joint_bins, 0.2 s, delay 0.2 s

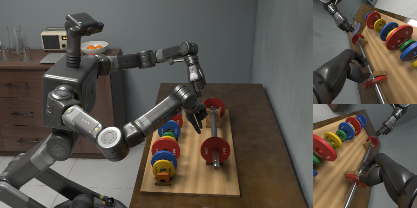R joints 85 41 -54 83 96 -78 -61, 598 -171 194, 35 2 -94, -3 100 1, 20, tips 15 29 124, 24 64 126, 7 64 125, -10 39 63, -21 39 57. L joints 89 44 -60 85 99 -75 -59, 593 177 196, 34 0 -94, 1 100 0, 21, tips 15 -28 124, 24 -64 125, 6 -64 125, -10 -40 61, -22 -39 56. Torso joints 191. Base. Camera 615 -1563 951, -12 90 -42, 99 12 -3

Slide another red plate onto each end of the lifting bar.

118 144 132 165 127 134 148 53 128 128 128 128 128 128 128 128 128 128 128 129 128 128 128 123 135 128 164 119 134 157 52 128 128 128 128 128 128 128 128 128 128 128 129 128 128 128 128 128 128 128
